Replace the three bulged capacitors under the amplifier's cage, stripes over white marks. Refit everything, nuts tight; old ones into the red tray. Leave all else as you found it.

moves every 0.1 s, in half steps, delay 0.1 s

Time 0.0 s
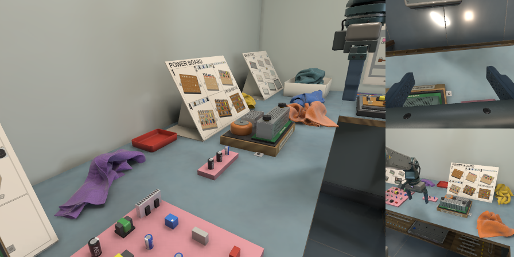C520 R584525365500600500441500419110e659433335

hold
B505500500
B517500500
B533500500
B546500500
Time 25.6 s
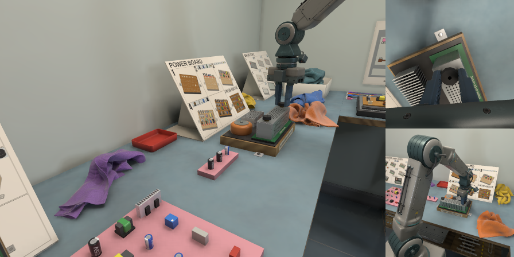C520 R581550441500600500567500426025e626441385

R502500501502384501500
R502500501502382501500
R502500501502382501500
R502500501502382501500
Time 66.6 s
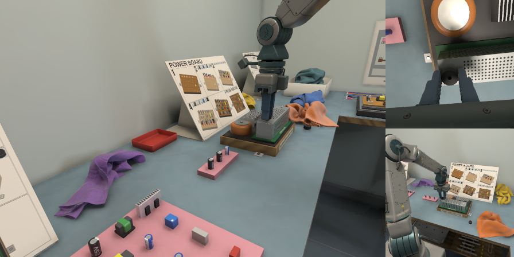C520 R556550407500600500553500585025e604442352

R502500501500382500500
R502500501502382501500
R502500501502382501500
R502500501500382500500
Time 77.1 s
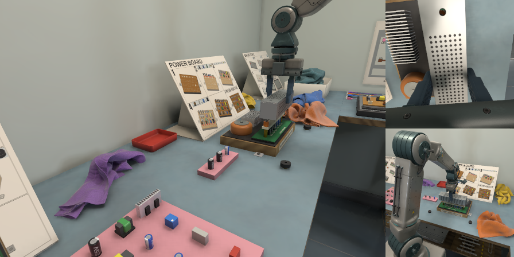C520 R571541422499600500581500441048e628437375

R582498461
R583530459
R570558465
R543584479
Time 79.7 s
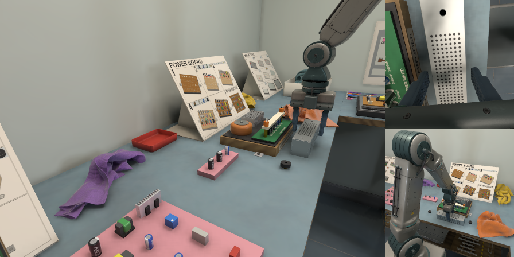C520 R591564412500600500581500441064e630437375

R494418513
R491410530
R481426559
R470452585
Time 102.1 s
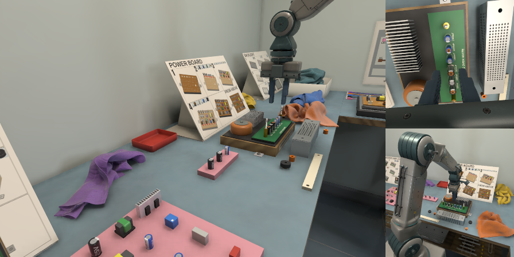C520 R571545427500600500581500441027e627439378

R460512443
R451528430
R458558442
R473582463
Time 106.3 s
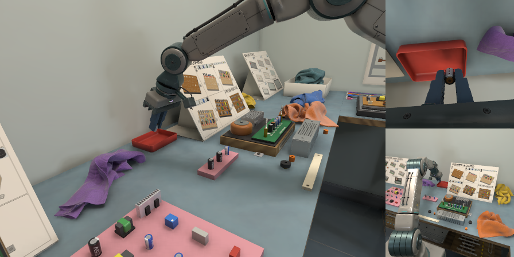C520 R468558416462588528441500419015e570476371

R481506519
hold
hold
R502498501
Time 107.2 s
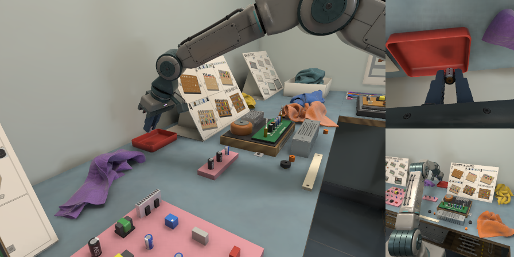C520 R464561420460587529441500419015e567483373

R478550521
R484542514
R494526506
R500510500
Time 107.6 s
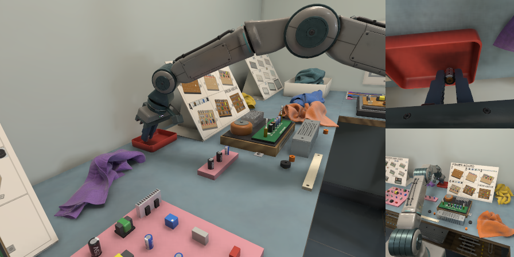C520 R460570423460587529441500419015e563493376

hold
hold
hold
R500500500500500500514
R500500500500500500511
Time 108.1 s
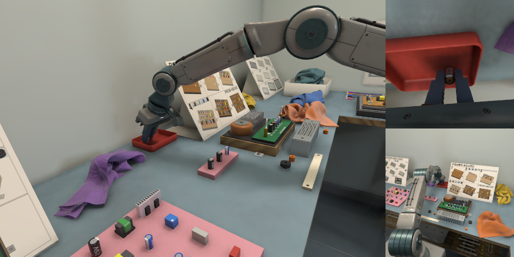C520 R460571423460587529441500419015e563494376

hold
hold
hold
hold
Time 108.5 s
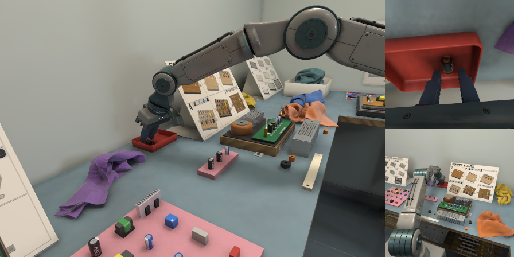C520 R460571423460587529441500419026e563494376

R507486497
R512472491
R518456485
R525450482
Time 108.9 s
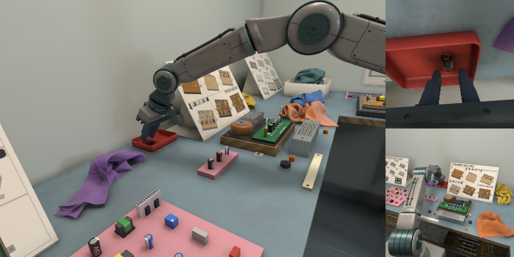C520 R462568422460587529441500419026e564491376

R535446477498500499500
R545450469497496493500
R562462456497482482500
R578478445500466469503
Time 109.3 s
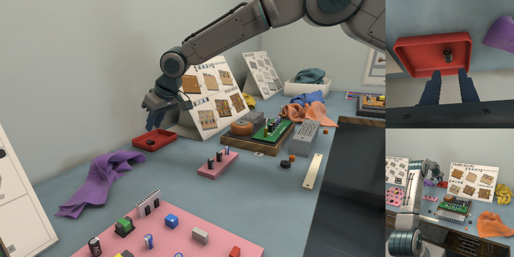C520 R469557417461587528442500419026e570477372

R580490446505446465500
R571500452506432464500
R565504458503426464500
R564504457502424466500
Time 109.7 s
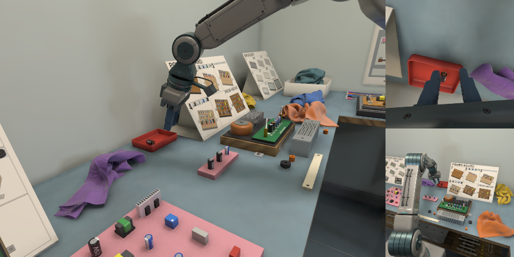C520 R485554406474595519476512404029e578466372

R565504455500422469500
R564502457499422471500
R563502459495422474500
R564502457495422478500
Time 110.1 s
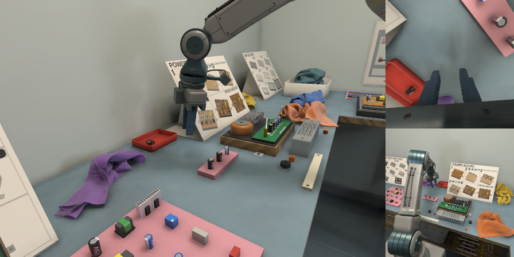C520 R498555397488599508534512407029e584462376

R568502454493428484500
R571502452493438489500
R557500460497462493500
R539500475499482497500
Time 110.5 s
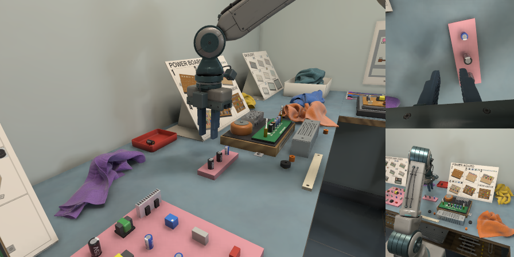C520 R513555387499600501578501437029e591457379

R520500486
hold
hold
hold
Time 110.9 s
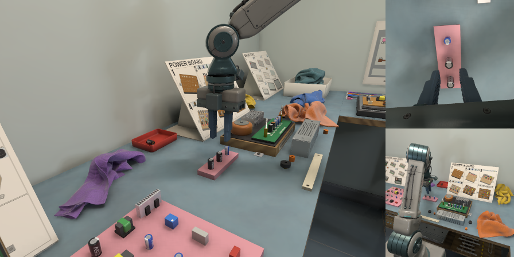C520 R518555383500600500582500443029e594453378

R497512501
R497528501500502500500
R499548502500504500500
R499560502500504500500
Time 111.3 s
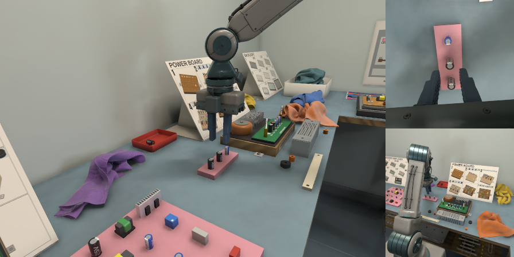C520 R518558384500600500582500443029e593455378

R500552500
R500538500
R502518501
hold
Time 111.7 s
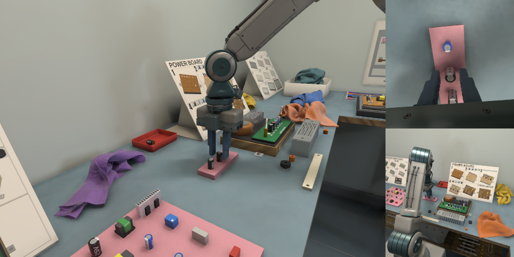C520 R517569384500600500581500441029e589459380

hold
hold
R500500500500500500481
hold
hold
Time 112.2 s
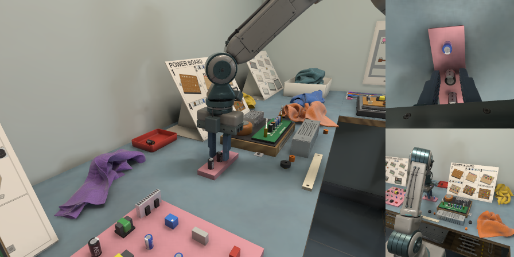C520 R518570384500600500581500441029e589459380

hold
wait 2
R500488500
R500472500
R500442500
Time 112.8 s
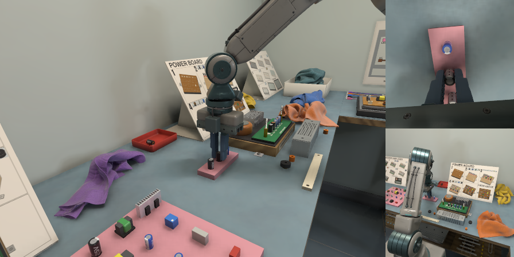C520 R518569384500600500581500441015e589459380

R502418501
R510406506
R522408514
R543426529
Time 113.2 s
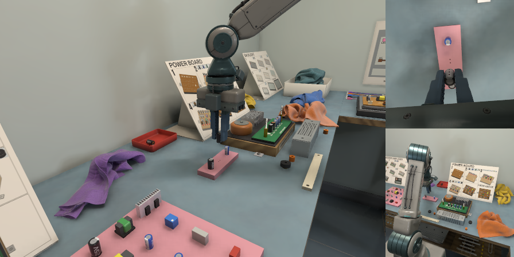C520 R518553384500600500581501441015e595453377

R565448544
R576474551
R583492555
R585500556
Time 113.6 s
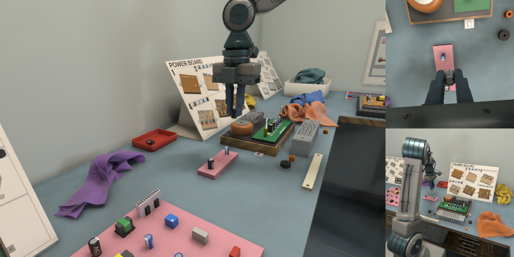C520 R531542392499600500581500441015e608445376

R587500557
R585500556
R582504554
R566524545
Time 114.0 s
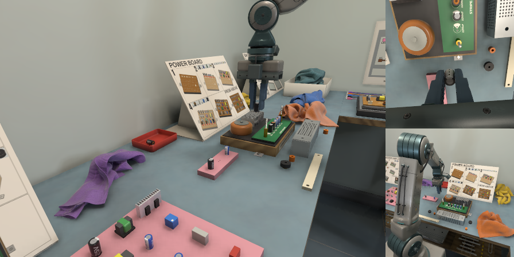C520 R549542404500600500581500441015e620440375

R547542534
R525546517
R508536507
R500518500
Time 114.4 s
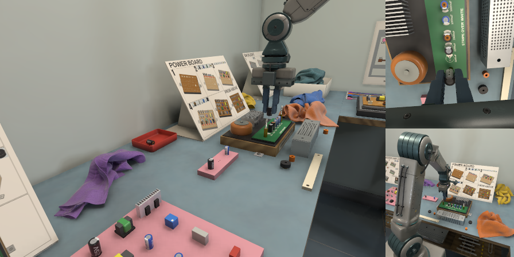C520 R560549411500600500581500441015e623439377

R500506500
hold
hold
R499512502
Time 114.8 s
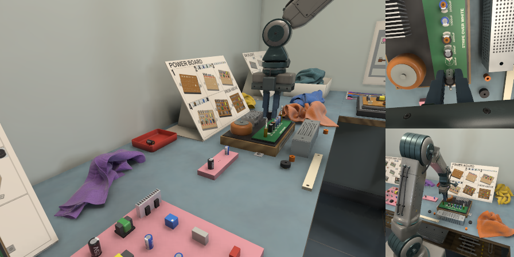C520 R560551411500600500581500441015e622440378

R499526502
R502542501
R502548501
R500538500
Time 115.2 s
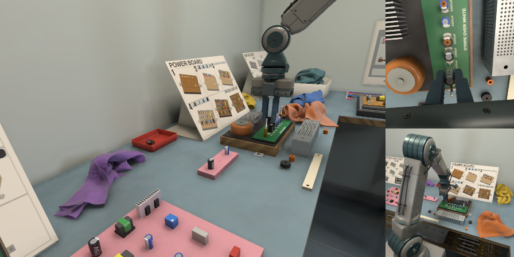C520 R560556412500600500581500441015e620442381

R498522499
R500512500
R500510500
R500508500
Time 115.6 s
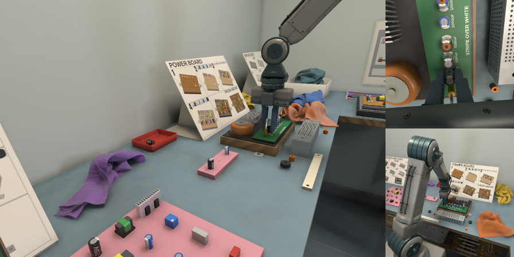C520 R560562412500600500581500441015e618444384

R500508500
hold
hold
R500500500
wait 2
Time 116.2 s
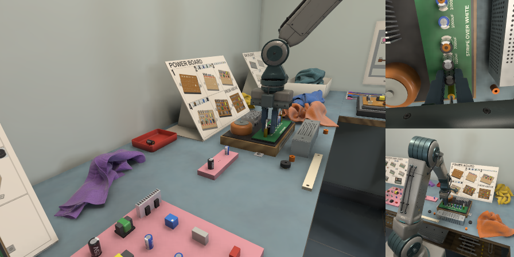C520 R560563412500600500581500441015e617444384

hold
R500500500500500500514
R500500500500500500511
hold
hold
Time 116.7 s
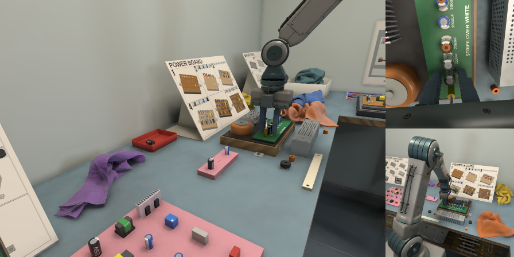C520 R560563412500600500581500441026e617444384

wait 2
R500478500
R501458503
R510450511
R517456522
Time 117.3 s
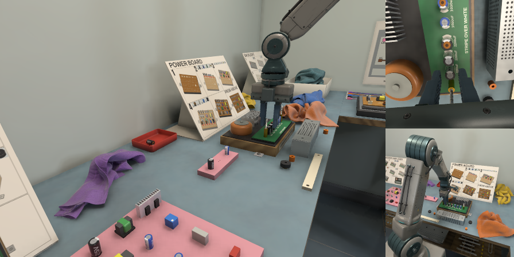C520 R560558412500600500581500441026e619442382

R527476537
R531502545500500500503
R525530536
R515546518
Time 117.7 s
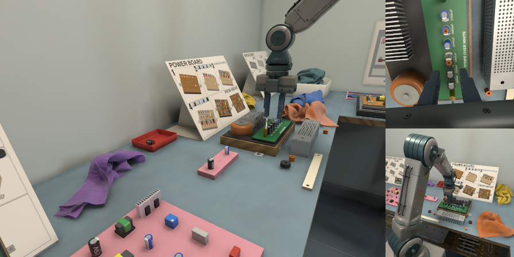C520 R566555420500600500581500441029e624441382

R506544506
R502532501
R500516500
hold
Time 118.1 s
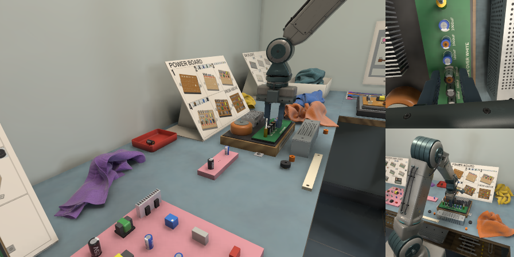C520 R567563421500600500581500441029e621444386

hold
R500500500500500500481
hold
hold
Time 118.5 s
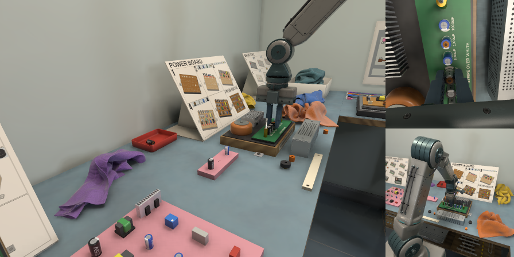C520 R567563421500600500581500441015e621444387

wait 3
R500494500
R500486500
R500470500
R500458500
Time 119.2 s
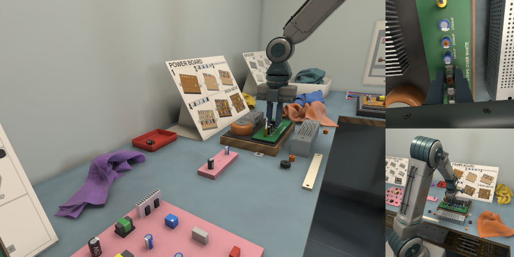C520 R567561421500600500581500441015e621443386

R500442500
R498432499
R485432493500504500500
R467442485500510500500
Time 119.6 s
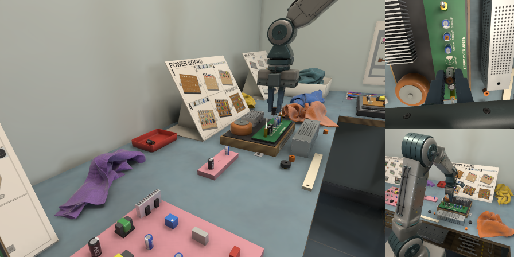C520 R567548421500600500581500441015e626440381

R439468473498520499500
R417492463498532499500
R406504459500546500500
R403506455500556500500
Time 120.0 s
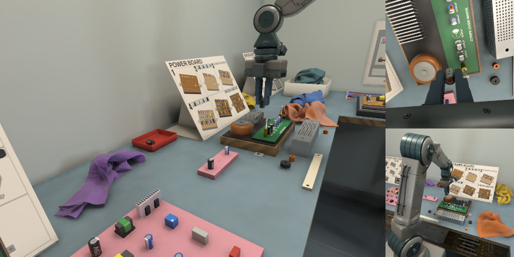C520 R552542415500600500568500427015e622440379

R405506456502562501500
R404506458502564504500
R402506461509564508500
R401508466516564512500
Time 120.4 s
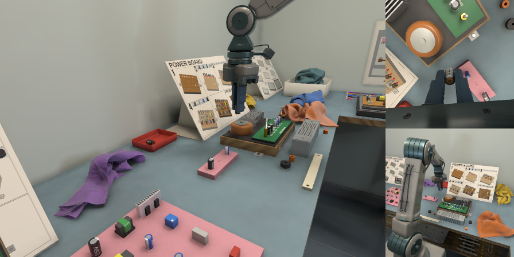C520 R532544406499600502529502404015e608446378

R397510477520564517500
R396514490523564521500
R396520509524562526500
R398524525525558529500
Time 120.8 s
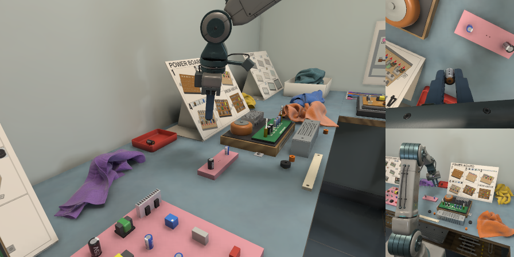C520 R510546402492598519481517403015e594452371

R405526545523548531500
R409528557525536529500
R416530566523522523500
R421530569521510520500
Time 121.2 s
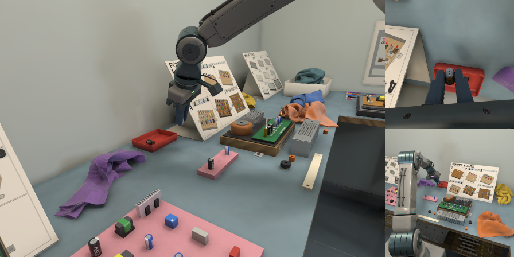C520 R489552412482590540448526419015e579463365

R424530571518502513500
R432528566514498508500
R448524550509498505500
R469516535
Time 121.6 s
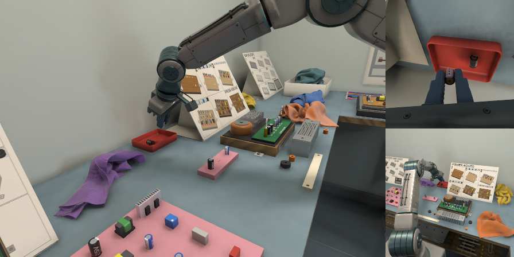C520 R474558425476583550444530423015e567479367

R487506518502500501500
hold
hold
hold
R499512509
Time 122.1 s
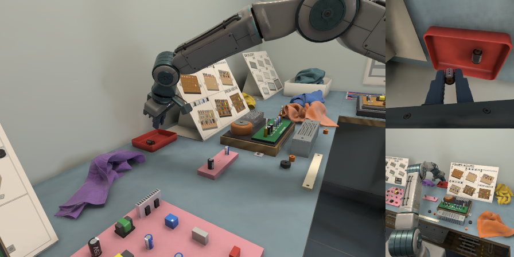C520 R471559428475582551444531423015e564485369

R496526514
R495542520
R493548524
R494540517
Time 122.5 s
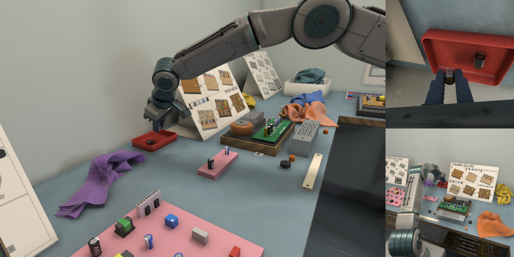C520 R470564430475582551444531423015e563489371

R498526508
R499510502
R500504500
hold
